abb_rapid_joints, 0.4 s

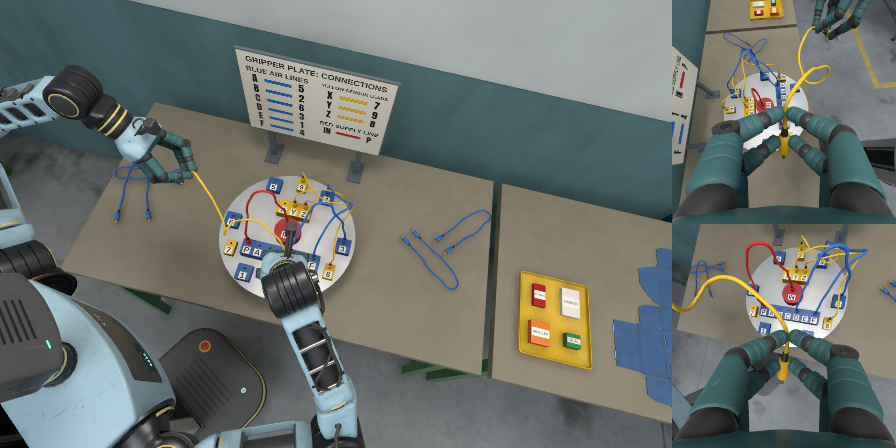R joints 83 45 -44 113 98 -100 119, 437 -109 1196, 25 43 -87, 67 -72 -16, 0, tips 18 -3 130, 19 12 130, -19 11 130, -19 -11 130. L joints 147 67 -110 113 134 -70 74, 418 149 1264, 30 -61 -74, -91 -42 -2, 0, tips 18 9 128, 19 -7 128, -19 -11 129, -19 12 130. Torso joints 706. Base. Camera 298 -324 1939, 34 24 -91, 69 -72 7
T_ROB_R: MoveAbsJ [83.5,44.5,-44.2,113.5,97.6,-100.0,118.7], vmax, fine, tool0;
T_ROB_R: g_MoveTo 0.0;
T_ROB_R: Set_thumb [18.3,-2.6,130.2];
T_ROB_R: Set_index [18.6,12.3,130.3];
T_ROB_R: Set_middle [-18.6,11.4,129.9];
T_ROB_R: Set_ring [-18.6,-11.3,129.6];
T_ROB_L: MoveAbsJ [146.9,66.8,-109.6,113.2,134.4,-70.2,73.6], vmax, fine, tool0;
T_ROB_L: g_MoveTo 0.1;
T_ROB_L: Set_thumb [18.4,9.3,128.1];
T_ROB_L: Set_index [18.6,-7.0,127.8];
T_ROB_L: Set_middle [-18.6,-10.6,128.7];
T_ROB_L: Set_ring [-18.6,11.9,129.6];
Set_torso [705.8];
Set_base [0.0,0.0,0.0];

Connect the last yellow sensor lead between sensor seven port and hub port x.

T_ROB_R: MoveAbsJ [83.5,44.5,-44.2,113.4,97.5,-100.0,118.6], vmax, fine, tool0;
T_ROB_R: g_MoveTo 0.3;
T_ROB_R: Set_thumb [18.3,18.2,117.2];
T_ROB_R: Set_index [18.6,-19.0,110.7];
T_ROB_R: Set_middle [-18.6,-18.8,111.4];
T_ROB_R: Set_ring [-18.6,18.3,111.1];
T_ROB_L: MoveAbsJ [146.8,66.7,-109.6,113.1,134.4,-70.2,73.5], vmax, fine, tool0;
T_ROB_L: g_MoveTo 0.0;
T_ROB_L: Set_thumb [18.7,-6.1,120.0];
T_ROB_L: Set_index [18.6,17.2,112.5];
T_ROB_L: Set_middle [-18.6,16.6,112.3];
T_ROB_L: Set_ring [-18.6,-17.4,111.8];
Set_base [-6.0,30.3,-2.0];
